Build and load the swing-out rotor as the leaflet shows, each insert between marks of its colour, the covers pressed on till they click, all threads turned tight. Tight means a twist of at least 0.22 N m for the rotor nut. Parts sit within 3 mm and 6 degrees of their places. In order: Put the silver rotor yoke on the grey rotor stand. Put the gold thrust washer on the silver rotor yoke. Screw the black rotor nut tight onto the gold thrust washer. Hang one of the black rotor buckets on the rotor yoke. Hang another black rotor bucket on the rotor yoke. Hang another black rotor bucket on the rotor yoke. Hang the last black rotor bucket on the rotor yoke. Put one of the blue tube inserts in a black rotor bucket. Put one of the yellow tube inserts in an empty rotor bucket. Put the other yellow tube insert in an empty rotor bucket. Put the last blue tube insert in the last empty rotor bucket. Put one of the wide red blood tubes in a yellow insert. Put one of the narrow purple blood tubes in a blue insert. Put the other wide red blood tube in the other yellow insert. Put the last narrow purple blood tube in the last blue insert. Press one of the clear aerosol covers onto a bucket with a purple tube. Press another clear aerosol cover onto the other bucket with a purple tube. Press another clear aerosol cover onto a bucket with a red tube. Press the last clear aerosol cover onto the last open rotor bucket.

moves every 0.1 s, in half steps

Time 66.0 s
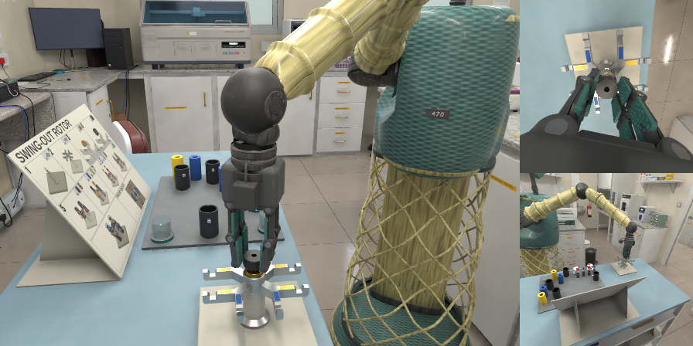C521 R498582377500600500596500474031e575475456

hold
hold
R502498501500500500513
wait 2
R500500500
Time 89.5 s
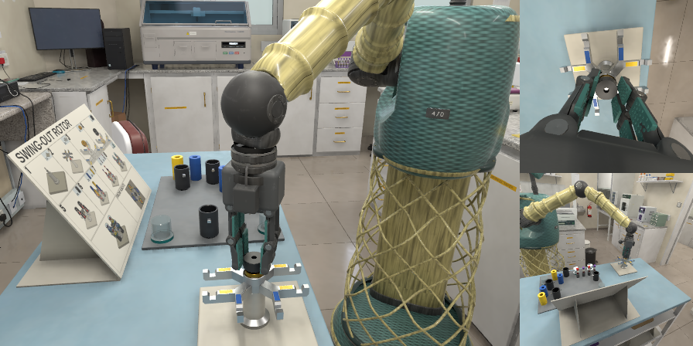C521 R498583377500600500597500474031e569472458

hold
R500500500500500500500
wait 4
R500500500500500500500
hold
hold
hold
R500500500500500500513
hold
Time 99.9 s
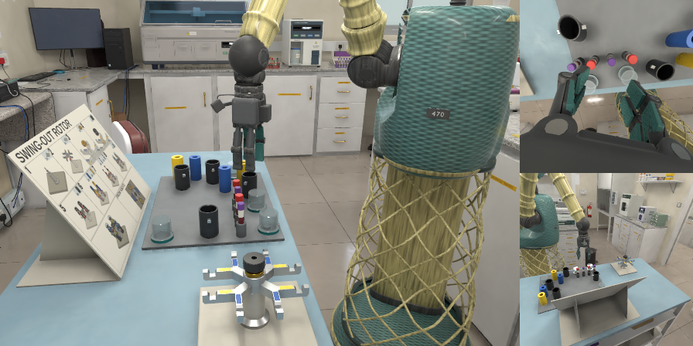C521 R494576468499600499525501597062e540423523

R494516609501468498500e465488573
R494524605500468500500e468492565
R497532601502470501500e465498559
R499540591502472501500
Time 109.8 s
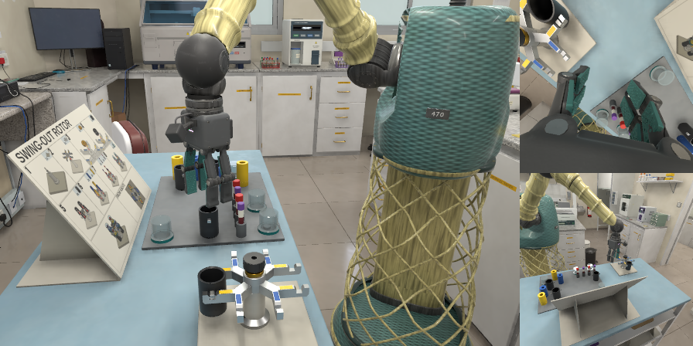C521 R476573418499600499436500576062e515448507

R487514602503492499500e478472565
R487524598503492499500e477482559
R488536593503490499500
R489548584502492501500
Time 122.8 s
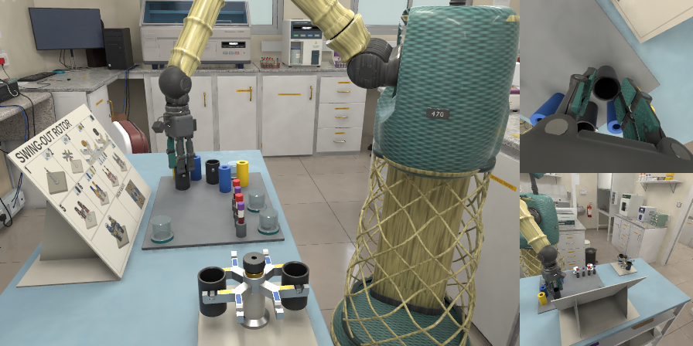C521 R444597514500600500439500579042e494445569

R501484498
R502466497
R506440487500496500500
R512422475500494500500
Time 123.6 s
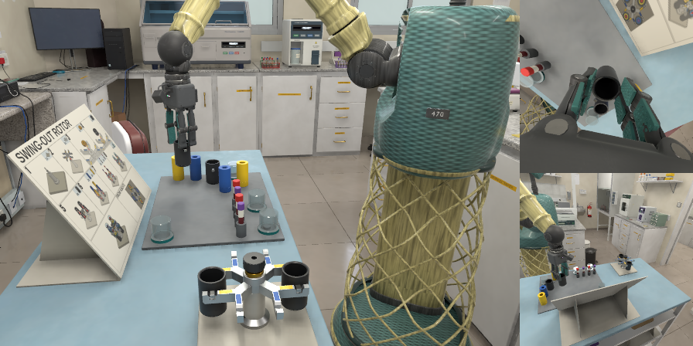C521 R449572501500600500431500573042e504435572

R532446413500480500500e513490473
R534454407500478500500
R536466404498476499500
R537476402498476499500
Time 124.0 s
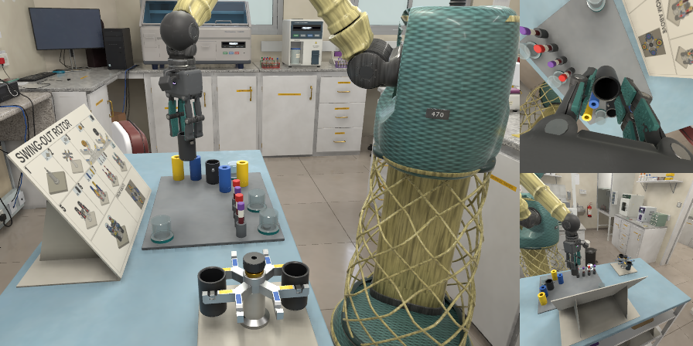C521 R456562482500600501420499561042e506433564

R536484401498476499500
R537492399498476499500
R538498398498476499500e493516439
R537500399499476502500e495518436
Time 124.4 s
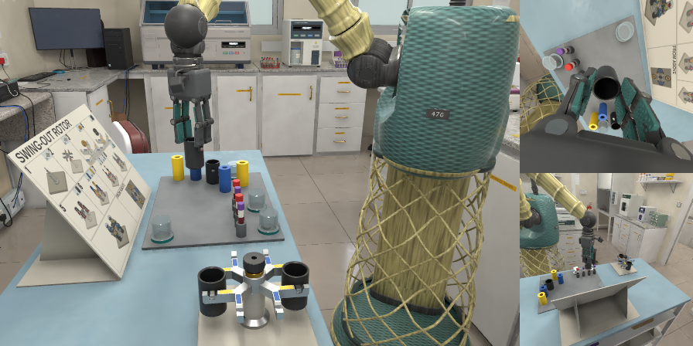C521 R464560460500600501411500545042e506436550

R537500399499476502500
R538498400498476499500
R538498400498476499500
R537500399497476501500
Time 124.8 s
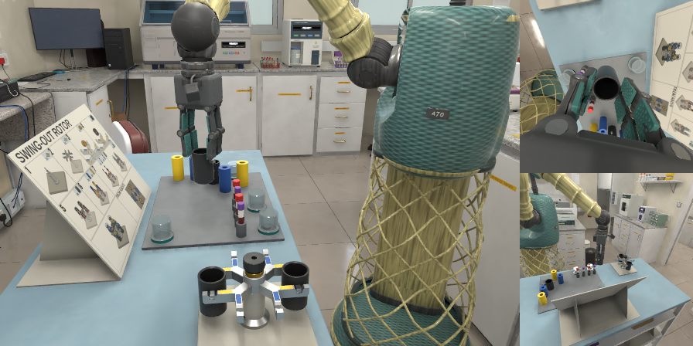C521 R472560439500600501404500528042e506440535

R537500399497476501500
R537500399499476502500
R537500399499476502500e507534430
R537500399498476499500
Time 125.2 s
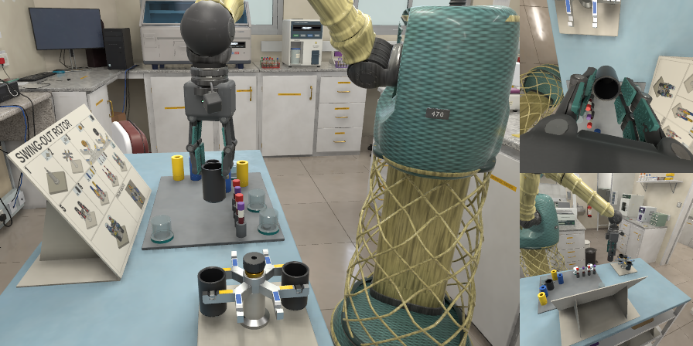C521 R480560417499600501401499510042e508446519

R537500399498476499500
R537500399497476501500
R537498399499476502500
R537498399499476502500
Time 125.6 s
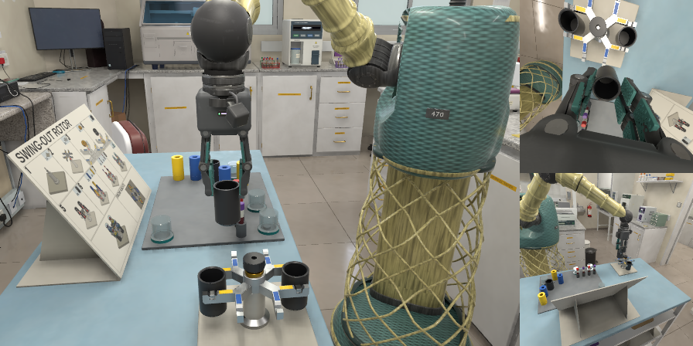C521 R487561398500600500400500495042e512455502

R537500399500476500500
R537502399498476499500
R536504401497476501500
R535510405499478502500
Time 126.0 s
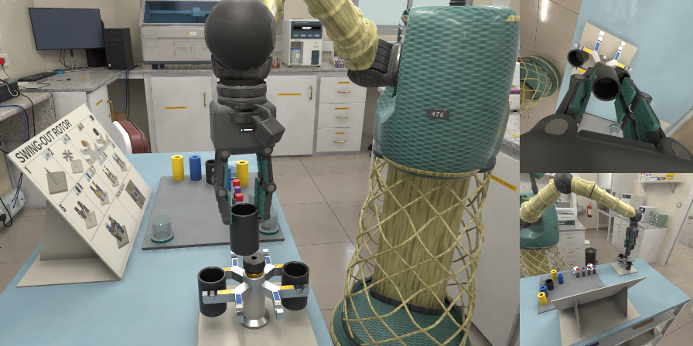C521 R495561373500600501403500474042e519467485

R530532424499482502500
R521552444497486501500
R508552474
R501538496e494520491
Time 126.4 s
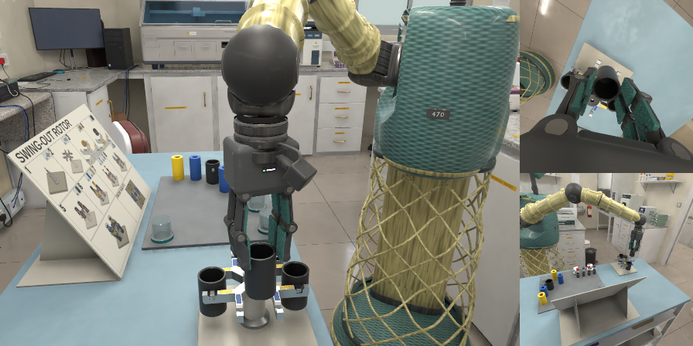C521 R500570361500600500407500464042e523479474

R498518503e490510500
hold
hold
hold
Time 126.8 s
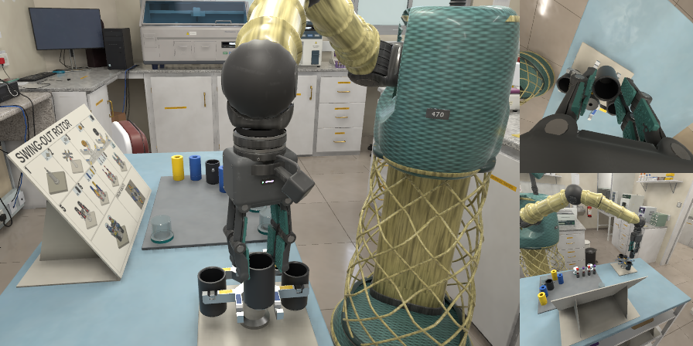C521 R500572361500600500406499465042e522480474

R502506501
R502512501
R502516501
R500518500
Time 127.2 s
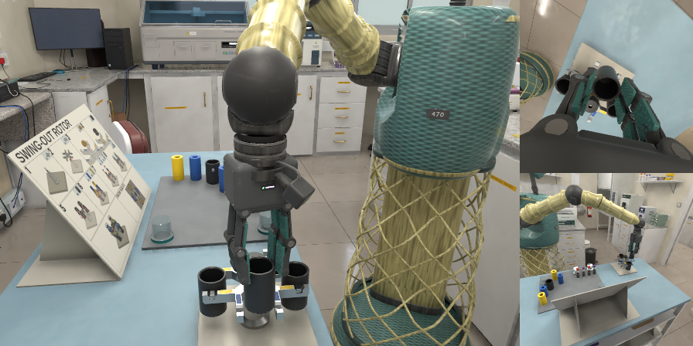C521 R500575361500600499406499465042e522481474

R502520501
R502522501
R500528500
R500532500
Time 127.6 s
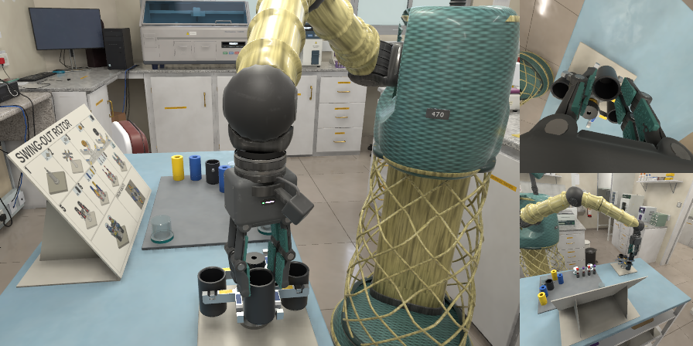C521 R500580361500600500406500465042e522483473

R500530500
R501528503
R501524503
R500520500
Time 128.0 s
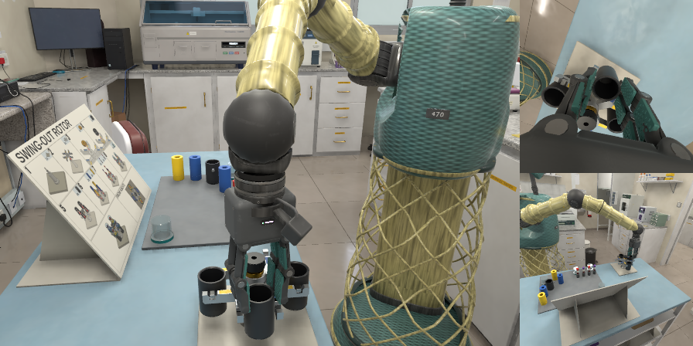C521 R500586361500600500406500465042e521486472

R500514500
R502512501
hold
hold
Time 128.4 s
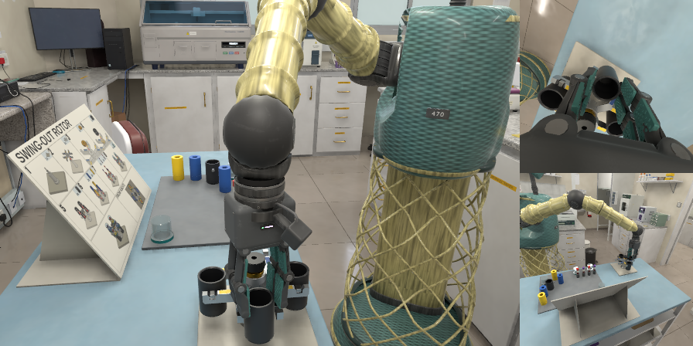C521 R500588361500600499407499464042e521487472

R502494501
R502476501500500500500
R502458501
R502450501
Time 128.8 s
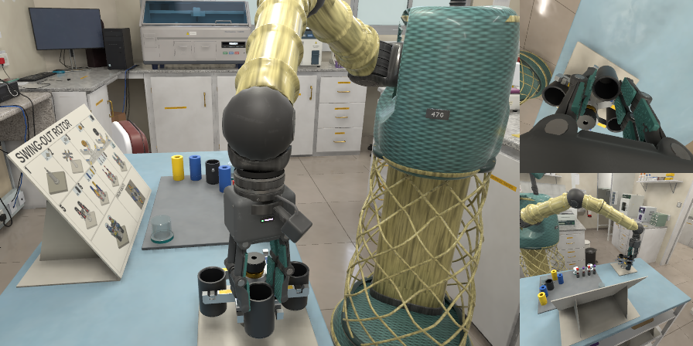C521 R500584361500600499407500464042e521484473

R501452498
R501456498
R500462500e496486509
R502470501
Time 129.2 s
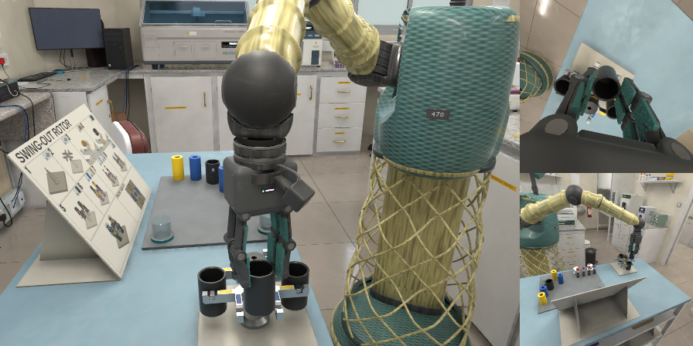C521 R500574361500600499407499464042e522480474

R500484500
hold
hold
R502498501
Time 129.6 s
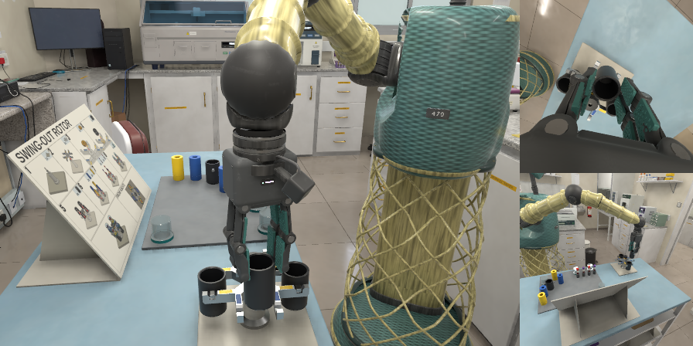C521 R500573361500600499407500464042e521480475

R502498501
R502502501
R501508498502502501500
R500510500
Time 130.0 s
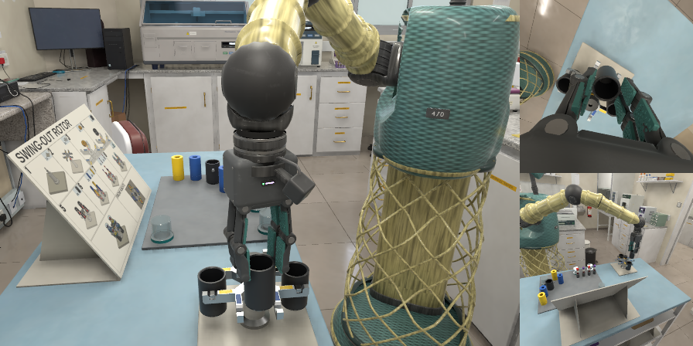C521 R500573361500600499407500464042e522480474

R502510501
R502508501
R500510500
R500510500
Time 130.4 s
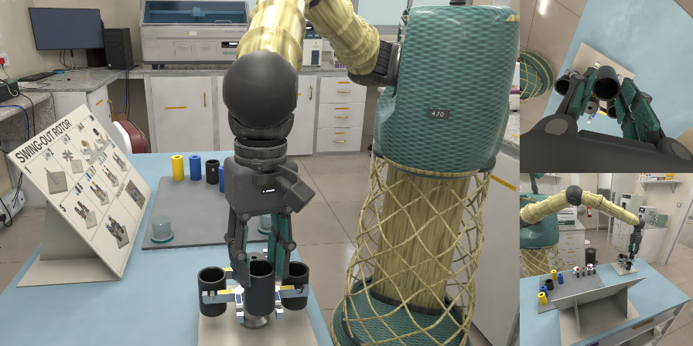C521 R500575361499600500407499464042e522481474

R500510500
R502508501
R502508501
R502508501
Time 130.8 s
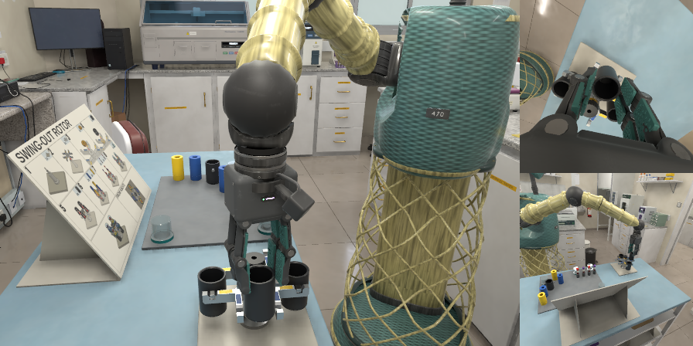C521 R500578361499600500407499464042e522482473

R500510500
R500510500
R500510500
R502510501
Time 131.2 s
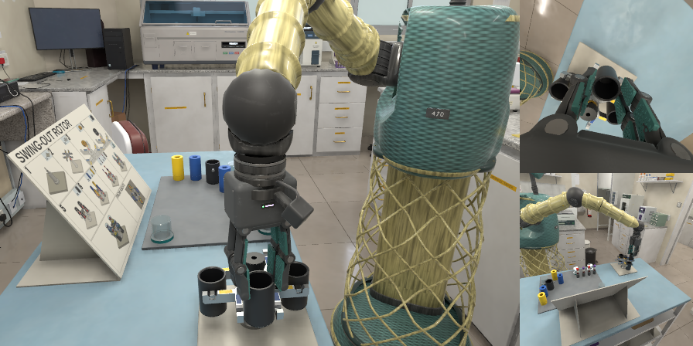C521 R500580361500600500407499464042e521483473

R502510501
R500508500
R500510500
R502510501
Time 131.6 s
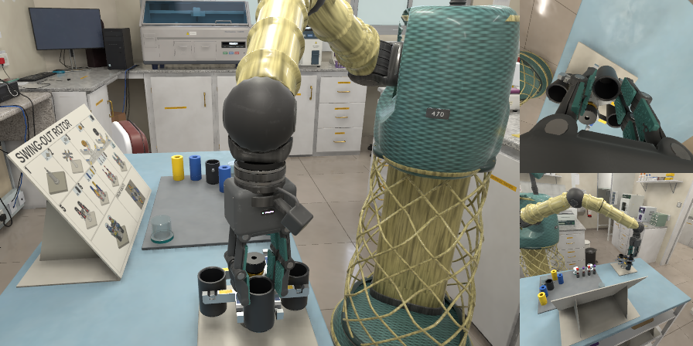C521 R500583361500600500407499464042e521484472

R502510501
R500508500
R500510500
R500510500
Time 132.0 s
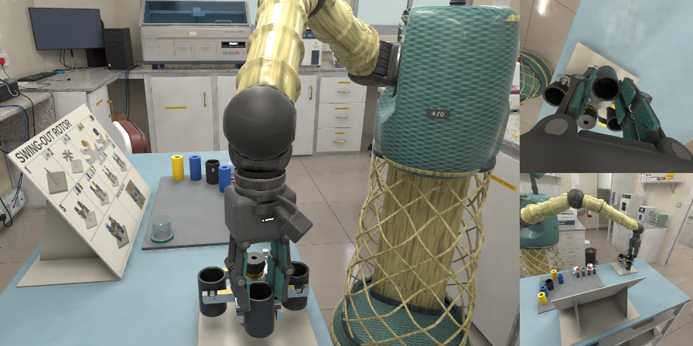C521 R500585361500600500407499464042e521486472

R502508501
R502508501
R500508500
R500510500
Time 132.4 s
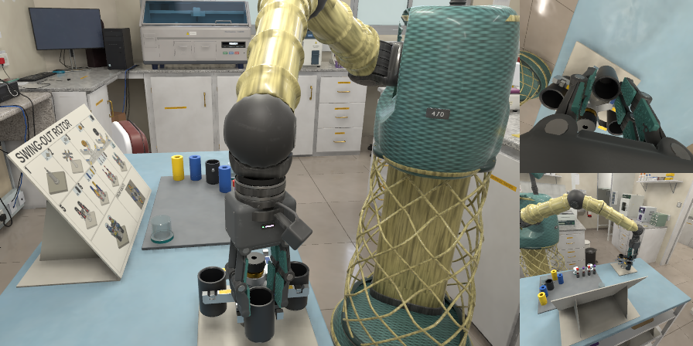C521 R500587361499600500407499464042e521487471

R500510500
R500514500
R500516500
R500500500
